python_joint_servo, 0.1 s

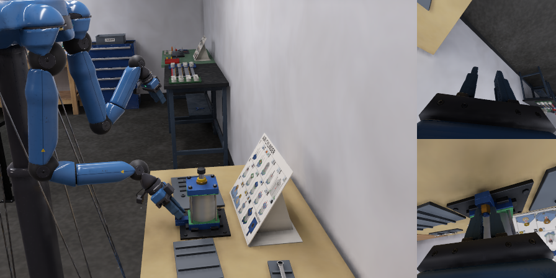R joints -15 -16 101 -19 -50 31, 462 -173 55, 63 -9 -77, 14 99 0, 18. L joints 40 4 140 0 -113 0, 382 467 335, 39 34 -86, -64 77 0, 37. Torso joints 845. Base. Camera 504 -1656 843, 5 95 -32, 100 -6 -3
right.servo_j([-0.258, -0.278, 1.767, -0.335, -0.867, 0.533])
right.gripper.move(0.018)
left.servo_j([0.691, 0.071, 2.447, -0.008, -1.974, 0.001])
left.gripper.move(0.037)
torso.move(0.845)
base.move(0.000, 0.000, 0.000)

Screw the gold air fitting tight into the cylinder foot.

right.servo_j([-0.378, -0.219, 1.719, -0.549, -1.047, 0.962])
right.gripper.move(0.011)
left.servo_j([0.691, 0.072, 2.444, -0.008, -1.973, 0.001])
